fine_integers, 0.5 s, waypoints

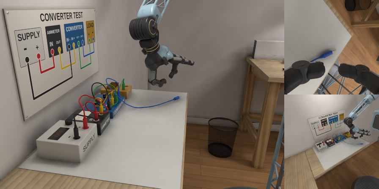R 480 -84 102, -30 -46 -83, -63 -56 54, 21, tips 0 -23 158, 30 124 157, 0 21 160, -30 124 157. Camera 333 932 408, 24 -91 -35, -97 -26 0
48028,-8434,10189,23617,-9949,-1323,2055,0,-2276,15751,3034,12450,15674,0,2109,16007,-3034,12407,15731

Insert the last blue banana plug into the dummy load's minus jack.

46227,-9027,7997,19019,-15479,-325,1963,0,-2261,15740,3034,12398,15707,0,2172,16042,-3034,12434,15708
